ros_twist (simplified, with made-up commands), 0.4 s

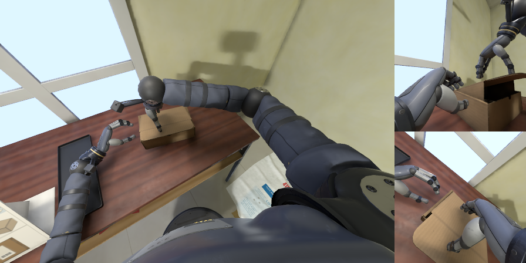R 526 43 967, -10 -2 -99, 97 21 -11, 94, tips 16 -6 124, 21 103 125, 4 103 125, -13 104 122, -28 102 103. L 548 163 914, 31 -88 -36, -68 6 -73, 37, tips 15 -21 125, 21 -72 125, 4 -72 125, -12 -73 122, -28 -74 109. Base. Head -16 54. Camera 120 -20 1406, 56 -16 -81, -28 -96 0

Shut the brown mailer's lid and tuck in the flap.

right_twist: {linear: {x: -0.012, y: 0.020, z: -0.038}, angular: {x: 0.01, y: 0.00, z: -0.05}}
right_gripper: {position: 0.094}
right_thumb: {thumb_x: 0.000, thumb_y: 0.000, thumb_z: 0.000}
right_index: {index_x: 0.000, index_y: 0.000, index_z: 0.000}
right_middle: {middle_x: 0.000, middle_y: 0.000, middle_z: 0.000}
right_ring: {ring_x: 0.000, ring_y: 0.000, ring_z: 0.000}
right_little: {little_x: 0.000, little_y: 0.000, little_z: 0.000}
left_twist: {linear: {x: 0.039, y: -0.004, z: -0.015}, angular: {x: 0.33, y: -0.41, z: -0.50}}
left_gripper: {position: 0.036}
left_thumb: {thumb_x: 0.000, thumb_y: 0.000, thumb_z: 0.000}
left_index: {index_x: 0.000, index_y: 0.000, index_z: 0.000}
left_middle: {middle_x: 0.000, middle_y: 0.000, middle_z: 0.000}
left_ring: {ring_x: 0.000, ring_y: 0.000, ring_z: 0.000}
left_little: {little_x: 0.000, little_y: 0.000, little_z: 0.000}
cmd_vel: {linear: {x: 0.000, y: 0.000}, angular: {z: 0.000}}
head: {pan: 0.00, tilt: 0.00}
